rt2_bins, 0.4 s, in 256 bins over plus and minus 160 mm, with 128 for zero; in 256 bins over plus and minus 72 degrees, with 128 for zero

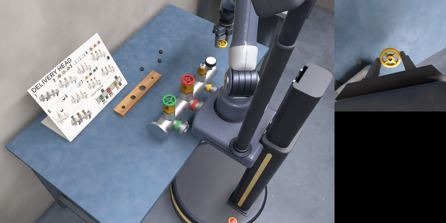R 318 -351 939, 0 0 -100, -37 -93 1, 57. Base. Camera -166 812 2026, 33 -48 -81, -81 -59 2

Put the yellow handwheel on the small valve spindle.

0 120 188 165 128 128 123 146 128 128 128
